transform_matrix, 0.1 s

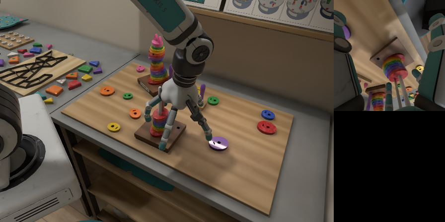R 466 -2 103, -7 15 -99, -38 91 17, 158, tips 0 -118 127, 109 -36 131, 43 56 146, -44 57 146, -109 -36 131. Base. Camera 157 -409 570, 44 62 -65, 83 -56 3
matrix: -0.921 -0.383 -0.069 0.466 -0.389 0.908 0.154 -0.002 0.003 0.169 -0.986 0.103; gripper: 0.158; thumb: 0.000 -0.118 0.127; index: 0.109 -0.036 0.131; middle: 0.043 0.056 0.146; ring: -0.044 0.057 0.146; little: -0.109 -0.036 0.131
base: 0.000 0.000 0.000

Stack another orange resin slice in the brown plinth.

matrix: -0.921 -0.383 -0.068 0.466 -0.389 0.908 0.154 -0.002 0.003 0.168 -0.986 0.103; gripper: 0.156; index: 0.111 -0.036 0.129; middle: 0.041 0.056 0.146; ring: -0.042 0.057 0.147; little: -0.111 -0.036 0.129
